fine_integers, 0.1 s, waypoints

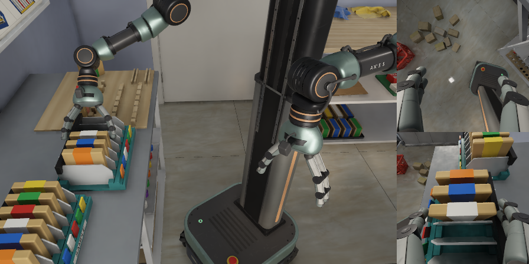R 492 -222 127, 35 58 -74, 86 -52 0, 126, tips 0 -73 145, 12 71 147, -12 72 147. L 204 308 222, 16 16 -98, 21 -97 -12, 126, tips 0 75 145, 12 -74 147, -12 -74 147. Base. Camera 621 559 741, -43 -63 -65, -82 57 0
49234,-22204,12655,-22947,-12985,-8956,12610,0,-7263,14546,1151,7145,14670,-1151,7152,14655,20400,30821,22153,-29736,-3050,-2597,12610,0,7513,14545,1151,-7407,14654,-1152,-7407,14654,0,0,0

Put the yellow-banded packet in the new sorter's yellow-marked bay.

49160,-22238,14465,-23017,-13084,-8929,12610,0,-7339,14557,1152,7134,14679,-1151,7068,14669,20445,30767,22162,-29735,-3050,-2608,12610,0,7514,14545,1151,-7409,14653,-1152,-7409,14653,29,-12,-1
